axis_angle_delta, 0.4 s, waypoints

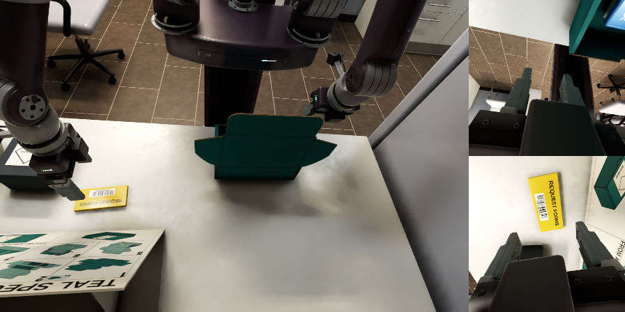R 484 -356 112, 0 0 -100, 99 15 0, 83. L 288 201 154, -46 0 -89, 1 -100 -1, 44. Base. Camera 744 -71 607, -56 9 -83, 1 99 10

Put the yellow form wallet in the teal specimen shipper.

right position: 0.3 1.2 -6.7
left position: 0.0 0.0 0.0; rotation: -0.88 -0.47 0.05 0.1
base: 0.0 0.0 0.0
